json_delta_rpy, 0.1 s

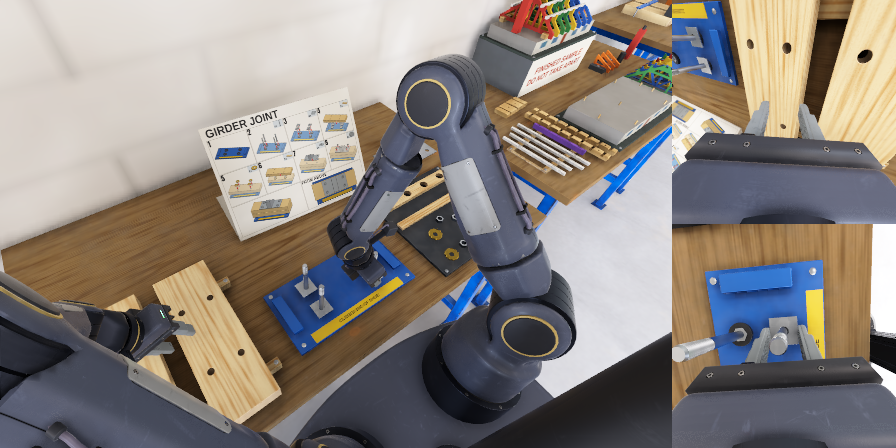R 361 -177 18, 0 -37 -93, -100 0 1, 39. L 429 252 97, 11 -42 -90, 5 91 -42, 42. Base. Camera 43 192 760, 51 -41 -76, -59 -80 3

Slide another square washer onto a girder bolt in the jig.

{"right": {"position": {"x": -0.3, "y": 0.2, "z": -0.2}, "grip": 0.48}}
